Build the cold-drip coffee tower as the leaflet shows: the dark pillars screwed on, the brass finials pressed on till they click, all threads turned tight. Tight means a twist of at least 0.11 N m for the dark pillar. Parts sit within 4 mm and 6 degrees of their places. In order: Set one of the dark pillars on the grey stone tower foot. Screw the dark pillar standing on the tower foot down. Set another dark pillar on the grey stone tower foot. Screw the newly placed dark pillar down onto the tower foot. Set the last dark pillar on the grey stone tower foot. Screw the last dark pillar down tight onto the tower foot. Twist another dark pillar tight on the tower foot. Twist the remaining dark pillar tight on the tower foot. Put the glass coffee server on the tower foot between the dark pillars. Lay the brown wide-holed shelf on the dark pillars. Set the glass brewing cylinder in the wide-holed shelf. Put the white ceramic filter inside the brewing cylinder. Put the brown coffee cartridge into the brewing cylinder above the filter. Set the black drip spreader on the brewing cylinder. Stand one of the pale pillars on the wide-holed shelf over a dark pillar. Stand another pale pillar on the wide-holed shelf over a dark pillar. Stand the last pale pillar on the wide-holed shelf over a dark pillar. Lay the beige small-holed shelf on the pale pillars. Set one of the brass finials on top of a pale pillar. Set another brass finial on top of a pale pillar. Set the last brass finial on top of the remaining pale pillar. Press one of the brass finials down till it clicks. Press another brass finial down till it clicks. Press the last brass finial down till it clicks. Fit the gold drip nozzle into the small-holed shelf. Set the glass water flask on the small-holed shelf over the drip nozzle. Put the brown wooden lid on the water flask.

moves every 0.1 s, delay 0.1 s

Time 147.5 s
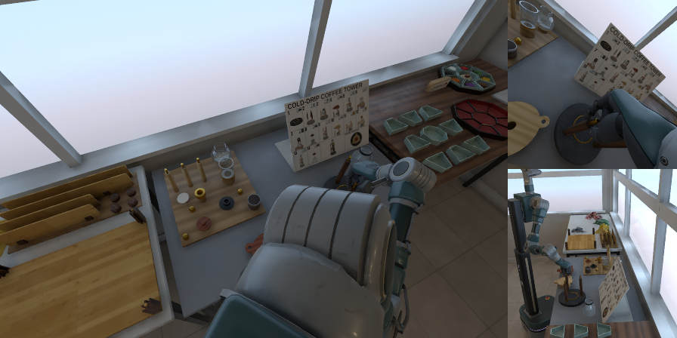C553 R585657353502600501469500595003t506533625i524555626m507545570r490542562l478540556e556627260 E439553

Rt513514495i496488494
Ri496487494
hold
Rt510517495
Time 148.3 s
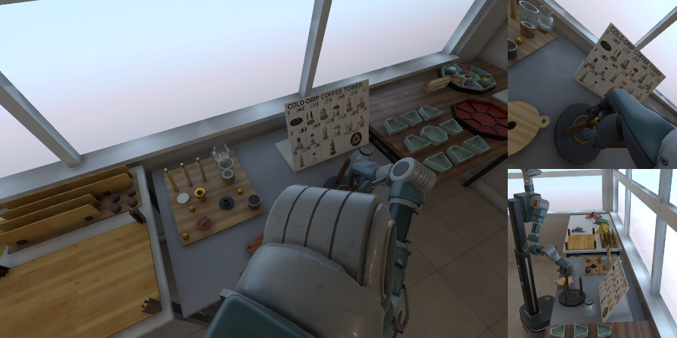C553 R585657353502600501469500595011t516527624i516561626m507545570r490542562l478540556e556627260 E439553

Rt493499500i506501500
Rt487503500i511497500
Rt486506500i513494500
Rt492508500i508493500
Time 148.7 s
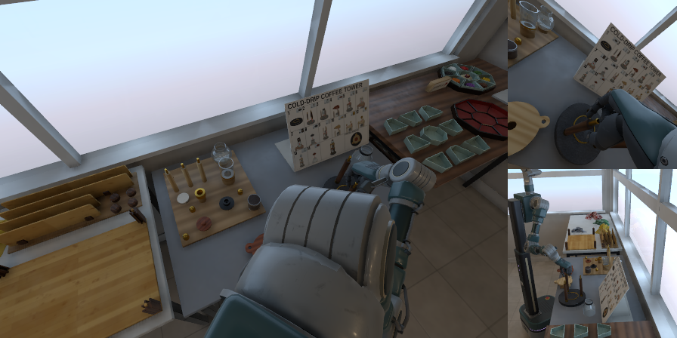C553 R585657353502600501469500595012t507527624i524562626m507545570r490542562l478540556e556627260 E439553

Rt501510500i500490499
Rt509514499i494486496
Rt511515498i492485495
Rt513509499i494490496
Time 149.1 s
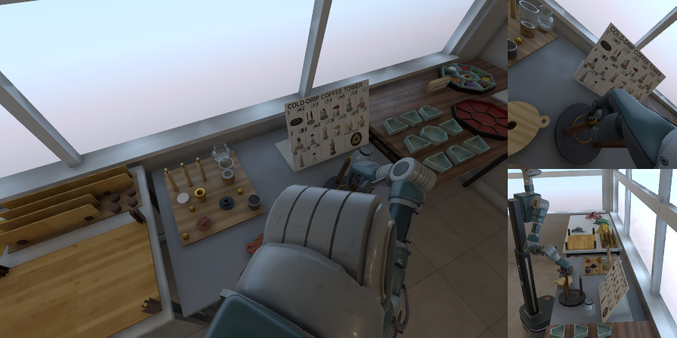C553 R585657353502600501469500595000t504535625i527553625m507545570r490542562l478540556e556627260 E439553

hold
Rt513510497i495489495
Rt513512496i495489494
Ri495488494
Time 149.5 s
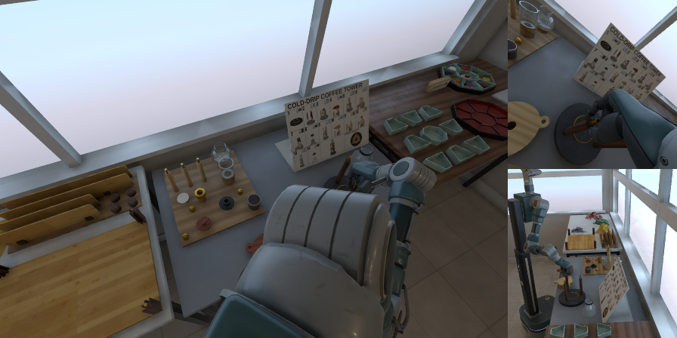C553 R585657353502600501469500595003t507532625i524555626m507545570r490542562l478540556e556627260 E439553

Rt512514495i495487494
Rt511516495
hold
hold
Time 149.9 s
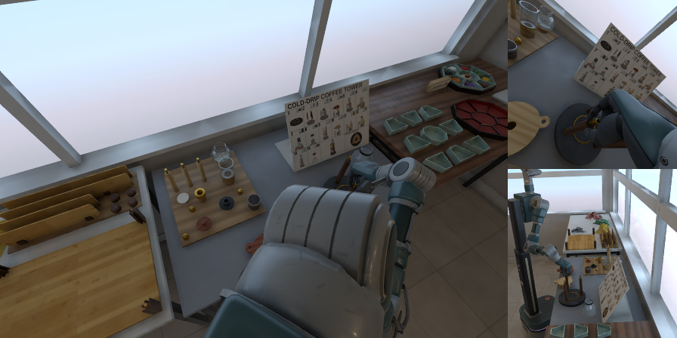C553 R585657353502600501469500595007t513529625i518558626m507545570r490542562l478540556e556627260 E439553

Rt504499499i498502500
Rt503496499i498505500
Ri498505500
Rt496498500i504503500
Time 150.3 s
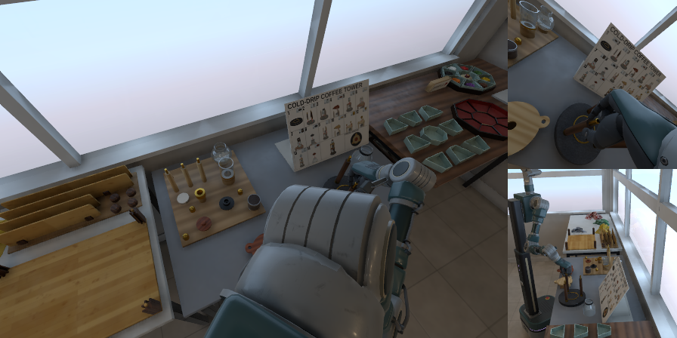C553 R585657353502600501469500595011t516527624i516561626m507545570r490542562l478540556e556627260 E439553

R499500500t489501500i509500500
Rt485505500i513495500
Rt489507500i510493500
Rt497509500i503491499
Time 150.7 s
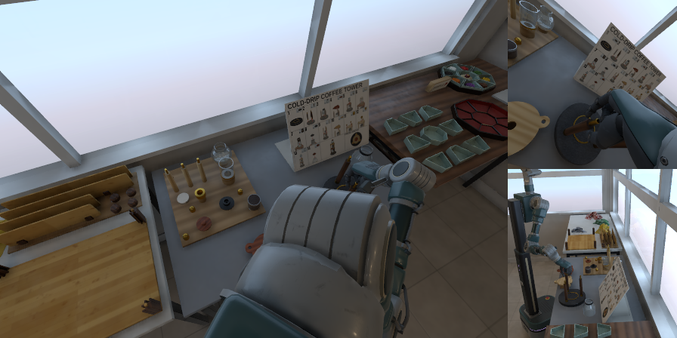C553 R585657353502600501469500595008t503529624i528559626m507545570r490542562l478540556e556627260 E439553

Rt506512499i496488497
Rt511515498i493485495
Rt513510499i494489496
hold
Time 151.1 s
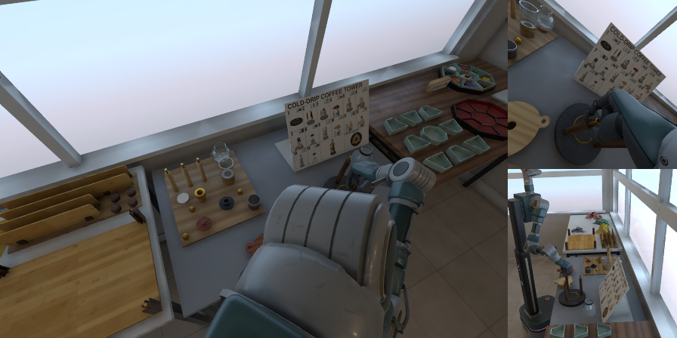C553 R585657353502600501469500595000t504534625i527553626m507545570r490542562l478540556e556627260 E439553

Rt513510498
Rt513511497i495489495
Rt513512496i494489494
Rt513513495
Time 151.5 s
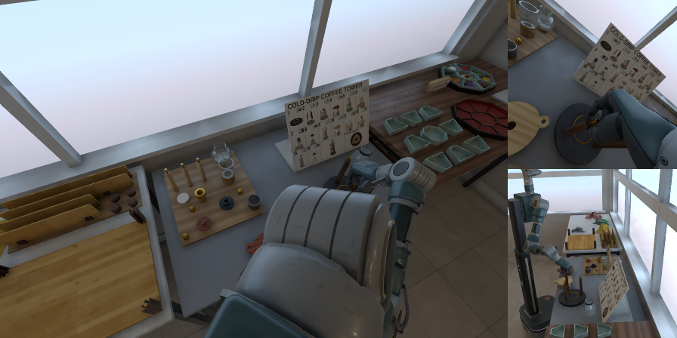C553 R585657353502600501469500595003t507532625i524555626m507545570r490542562l478540556e556627260 E439553

Rt513515495i496487494
hold
hold
Rt503500499i498501500
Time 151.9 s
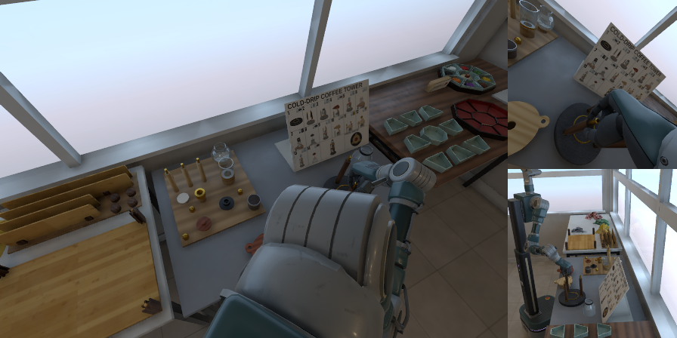C553 R585657353502600501469500595007t514529625i517558626m507545570r490542562l478540556e556627260 E439553

Rt503497499i498504500
Rt502496499i498505500
Rt498497500i501504500
Rt491500500i507501500
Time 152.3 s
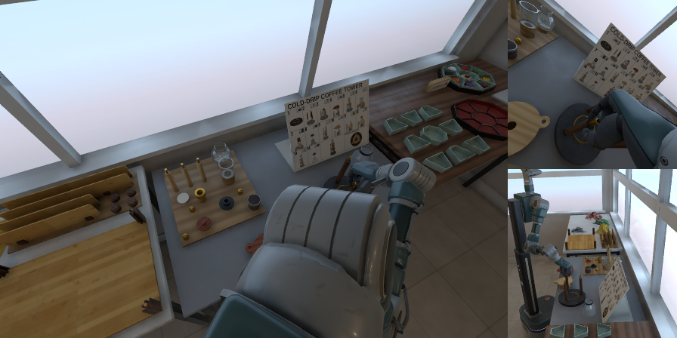C553 R585657353502600501469500595013t517526624i515562626m507545570r490542562l478540556e556627260 E439553

Rt487504500i512497500
Rt487507500i513494500
Rt494508500i507492499
Rt503511500i499489498
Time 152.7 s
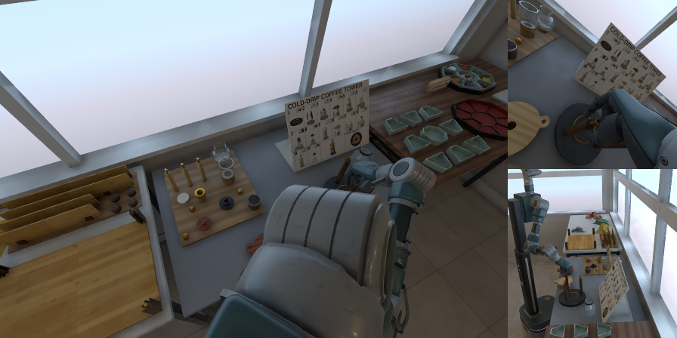C553 R585657353502600501469500595008t503530624i529559626m507545570r490542562l478540556e556627260 E439553

Rt510514498i493485495
Rt511514497i492486495
Rt513509498i494490496
Ri494490496
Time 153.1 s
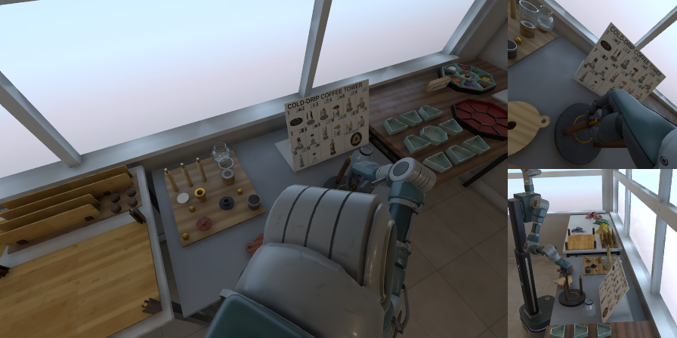C553 R585657353502600501469500595000t504534624i526554625m507545570r490542562l478540556e556627261 E439553

Rt513510497
Rt513512497i495489495
Rt512514496
Rt512515495i495488494
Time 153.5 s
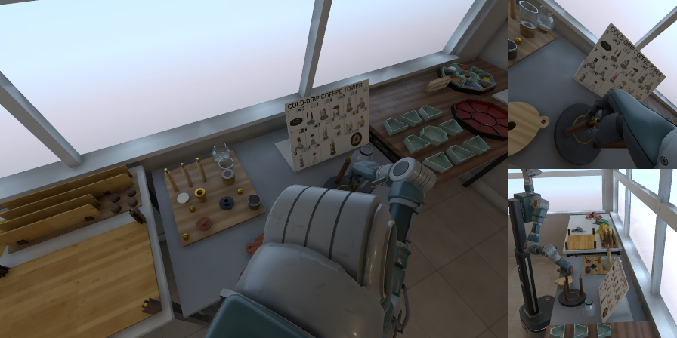C553 R585657353502600501469500595005t508531625i523556626m507545570r490542562l478540556e556627260 E439553

hold
Rt511517494
Ri501485495
Rt503499499i499503500
